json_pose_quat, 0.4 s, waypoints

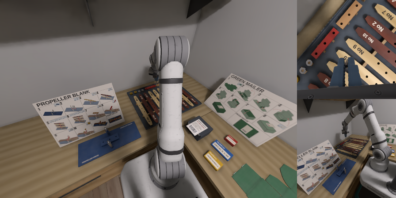R 634 -239 166, 26 -23 -94, -67 -74 0, 5. Base. Camera -2 118 660, 64 -28 -71, -40 -92 0
{"arm": {"position": [0.634, -0.239, 0.166], "rotation": [0.064, 0.919, -0.352, 0.164], "gripper": 0.005}, "base": [0.000, 0.000, 0.000]}

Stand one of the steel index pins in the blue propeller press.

{"arm": {"position": [0.564, -0.109, 0.185], "rotation": [0.077, 0.883, -0.436, 0.157], "gripper": 0.000}}
